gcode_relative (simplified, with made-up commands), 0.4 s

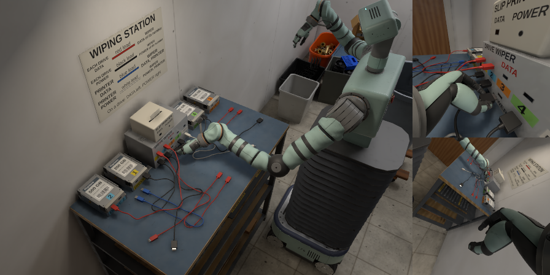R 420 -305 232, 16 -7 -98, 42 91 0, 19, tips 12 17 104, 12 61 105, 6 36 62. L 622 489 41, 75 -1 -66, -2 -100 0, 9, tips 14 -24 104, 13 -53 105, 5 -38 52. Base. Camera -20 1256 1132, 38 -59 -71, -84 -54 0

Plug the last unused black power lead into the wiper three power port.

T1 G91 G1 X0.3 Y-0.1 Z-0.2
T2 G91 G1 X9.0 Y1.2 Z-0.7 A0.0 B-2.5 C-4.1 S0.0
T2 M100 (thumb) 0.0 1.0 0.5
T2 M100 (index) -0.4 0.2 0.2
